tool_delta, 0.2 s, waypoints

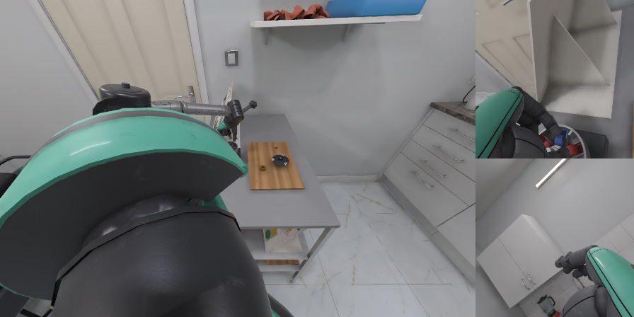R 553 -77 -81, 48 -4 88, 80 -40 -45, 96, tips 15 -12 123, 21 106 124, 4 106 125, -13 107 122, -28 104 102. L -42 433 667, 14 98 11, 62 1 -79, 7, tips 16 -32 124, 16 -64 126, 7 -45 64, -10 -42 57, -22 -41 52. Base. Head 63 40. Camera 566, -2 65 76, 100 3 0

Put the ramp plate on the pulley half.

R500500500 L503500490500500500499t499500500i499501499m500500505r500501504l501501503 B500500500
